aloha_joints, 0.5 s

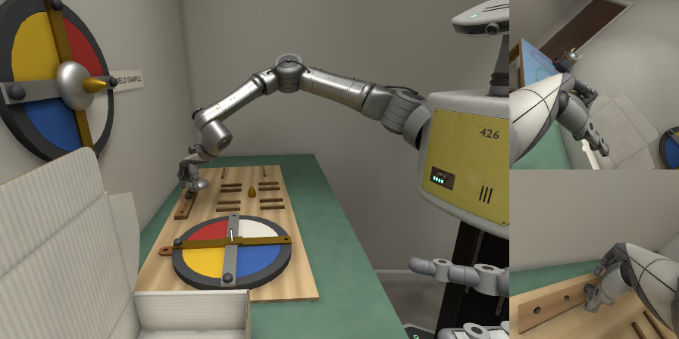R joints 102 71 -123 78 -106 49 -75, 723 -500 58, 23 8 -97, 47 -88 3, 17, tips 16 27 122, 17 74 123, 7 47 80, -11 44 71. L joints 5 29 26 144 -152 59 -81, 538 296 249, 81 -59 2, -58 -81 -9, 104, tips 9 10 133, 25 -112 135, 6 -113 135, -11 -113 131. Torso joints 652. Base. Camera 747 447 452, -26 -90 -34, -96 29 -4
[0.083, 0.501, 0.453, 2.516, -2.647, 1.028, -1.411, 1.00, 0.009, 0.010, 0.133, 0.025, -0.112, 0.135, 0.006, -0.113, 0.135, -0.011, -0.113, 0.131, 1.775, 1.248, -2.148, 1.357, -1.852, 0.860, -1.307, 0.16, 0.016, 0.027, 0.122, 0.017, 0.074, 0.123, 0.007, 0.047, 0.080, -0.011, 0.044, 0.071, 0.652, 0.000, 0.000, 0.000]

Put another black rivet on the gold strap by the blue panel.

[0.082, 0.501, 0.453, 2.517, -2.647, 1.027, -1.411, 1.00, 0.009, 0.010, 0.133, 0.025, -0.112, 0.135, 0.006, -0.113, 0.135, -0.011, -0.113, 0.131, 1.717, 1.207, -2.146, 1.334, -1.893, 0.827, -1.250, 0.17, 0.016, 0.027, 0.122, 0.017, 0.074, 0.124, 0.007, 0.047, 0.079, -0.011, 0.043, 0.071, 0.652, 0.000, 0.000, 0.000]
